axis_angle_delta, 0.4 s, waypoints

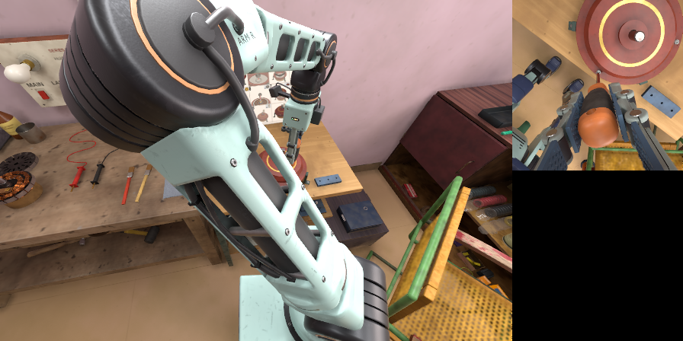R 415 8 224, -1 1 -100, 88 -47 -1, 31. Base. Camera -4 133 668, 62 -2 -78, -4 -100 0

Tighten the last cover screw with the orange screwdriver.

position: -0.2 0.0 0.2; rotation: 0.01 -0.01 1.00 48.8; gripper: 0.1
base: 0.0 0.0 0.0
